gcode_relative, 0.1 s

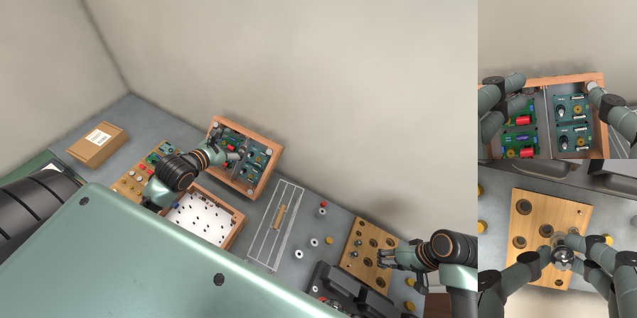R 380 -353 1003, -1 0 -100, -11 99 0, 9, tips 0 -12 144, 12 15 146, -12 14 146. L 472 219 1193, 91 -20 -38, -25 -96 -10, 59, tips 0 39 146, 12 -37 147, -12 -37 147. Base. Camera 115 30 1681, 51 24 -83, 43 -90 0

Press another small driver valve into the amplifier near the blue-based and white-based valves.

T1 G91 G1 X-5.6 Y-0.5 Z2.7 A0.0 B0.0 C0.0 S0.0
T2 G91 G1 X0.0 Y0.0 Z0.0 A0.0 B0.0 C0.0 S59.5
